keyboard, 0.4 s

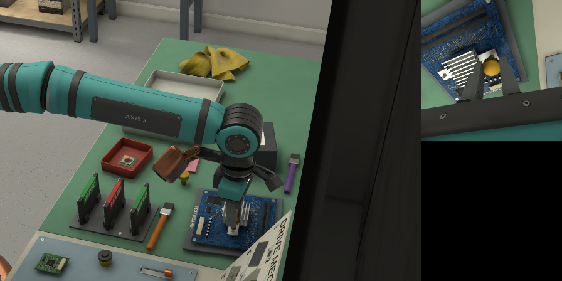R 82 984 1041, 0 100 0, -33 0 -94, 23. Camera 1056, 2 60 80, 100 -3 0

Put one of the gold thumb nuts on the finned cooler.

> f3 x23
